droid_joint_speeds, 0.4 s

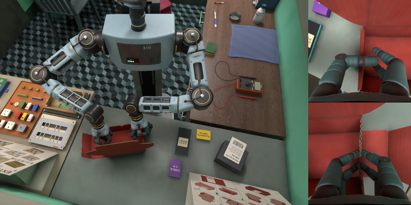R joints 64 59 -86 120 -127 71 -31, 452 -195 839, 31 4 -95, 13 -99 0, 0, tips 17 -5 130, 19 9 131, -19 7 130, -19 -7 130. L joints 75 14 -97 106 -128 96 14, 426 11 863, 38 17 -91, 20 -97 -10, 0, tips 18 37 131, 19 22 92, -19 -29 131, -19 37 131. Torso joints 688. Base. Camera 748 104 1834, -47 -4 -88, -3 100 -3

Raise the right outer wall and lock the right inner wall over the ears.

[0.00, 0.00, 0.00, 0.00, 0.00, 0.00, 0.00, 1.00, 0.000, 0.000, 0.000, 0.000, 0.000, 0.000, 0.000, 0.000, 0.000, 0.000, 0.000, 0.000, -0.07, -0.26, -0.12, -0.37, 0.02, 0.12, 0.01, 1.00, 0.000, 0.000, 0.000, 0.000, 0.000, -0.013, 0.000, 0.000, 0.000, 0.000, 0.000, 0.000, 0.000, 0.000, 0.000, 0.000]
